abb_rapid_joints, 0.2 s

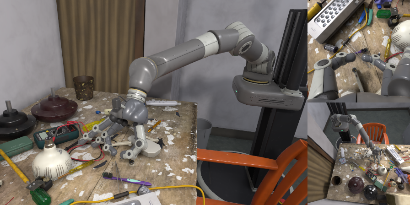R joints -62 65 -35 51 54 56 22, 588 715 67, 12 60 -79, 94 -33 -10, 15, tips 0 -20 158, 30 125 157, 0 18 160, -30 125 157. Torso joints 622. Camera 405 1232 473, 15 -91 -39, -98 -18 5
MoveAbsJ [-62.2,65.3,-34.5,51.2,53.6,55.6,22.0], vmax, fine, tool0;
g_MoveTo 14.7;
Set_thumb [0.0,-20.2,158.2];
Set_index [30.3,124.7,157.0];
Set_middle [0.0,17.8,160.0];
Set_ring [-30.3,125.0,156.7];
Set_torso [622.1];

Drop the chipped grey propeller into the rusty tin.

MoveAbsJ [-62.2,70.3,-40.9,43.2,47.1,57.4,33.8], vmax, fine, tool0;
g_MoveTo 14.4;
Set_thumb [0.0,-20.2,158.3];
Set_index [30.3,124.9,157.3];
Set_middle [0.0,17.7,160.0];
Set_ring [-30.3,124.4,157.6];
